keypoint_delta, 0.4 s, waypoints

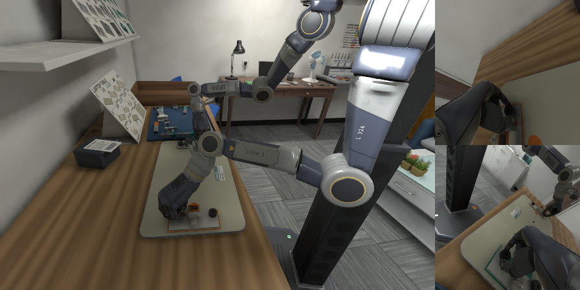R -36 464 811, 0 100 0, 31 0 -95, 9, tips 15 30 124, 16 64 124, 6 44 69, -10 40 62, -21 40 56. L -98 464 391, 1 100 0, 85 -1 52, 9, tips 15 -29 124, 15 -63 125, 7 -43 69, -10 -40 61, -21 -40 56. Base. Camera 1298, 3 51 86, 100 -5 0

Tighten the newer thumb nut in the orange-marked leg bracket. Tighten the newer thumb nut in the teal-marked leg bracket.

R501500500512501492486501507t501515495i502486496m500500496r500500497l500500497 L502500501493500484502500515t501489497i502512496m500500495r500499497l500499497 B500500500
